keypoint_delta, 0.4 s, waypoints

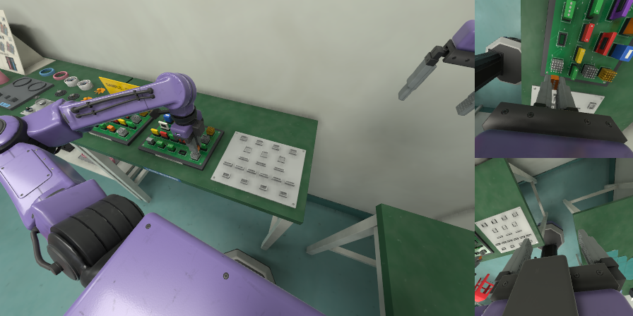R 405 220 304, 0 100 0, 89 0 -46, 94. L -142 453 368, 1 100 0, 35 -1 94, 14. Camera 541, 0 82 58, 100 0 0

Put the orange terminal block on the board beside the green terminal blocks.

R500500500 L437527529491500488500500514
